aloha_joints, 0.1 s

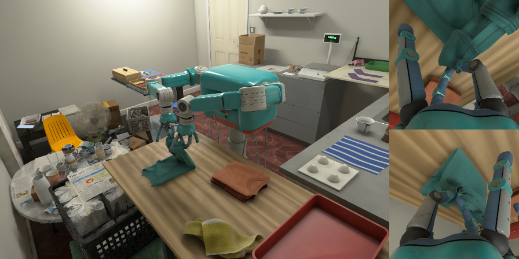R joints 86 32 -66 92 87 -88 -14, 464 -34 147, 8 13 -99, -1 99 13, 1, tips 0 -5 123, 84 0 118, 0 9 122, -75 0 122. L joints 101 46 -90 99 -77 69 -19, 467 98 148, 8 -11 -99, 0 -99 11, 1, tips 0 8 123, 82 0 119, 0 -7 124, -75 0 122. Torso joints 473. Base. Camera 1027 943 760, -53 -71 -46, -78 62 -7
[1.761, 0.800, -1.573, 1.729, -1.349, 1.212, -0.325, 0.01, 0.000, 0.008, 0.123, 0.082, 0.000, 0.119, 0.000, -0.007, 0.124, -0.075, 0.000, 0.122, 1.495, 0.562, -1.151, 1.613, 1.519, -1.536, -0.239, 0.01, 0.000, -0.005, 0.123, 0.084, 0.000, 0.118, 0.000, 0.009, 0.122, -0.075, 0.000, 0.122, 0.473, 0.000, 0.000, 0.000]

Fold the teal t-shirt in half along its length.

[1.730, 0.768, -1.573, 1.629, -1.357, 1.204, -0.397, 0.00, 0.000, -0.019, 0.101, 0.082, 0.000, 0.119, 0.000, 0.031, 0.086, -0.075, 0.000, 0.122, 1.479, 0.544, -1.155, 1.527, 1.493, -1.501, -0.315, 0.00, 0.000, 0.021, 0.101, 0.085, 0.000, 0.117, 0.000, -0.027, 0.090, -0.075, 0.000, 0.122, 0.473, 0.000, 0.000, 0.000]
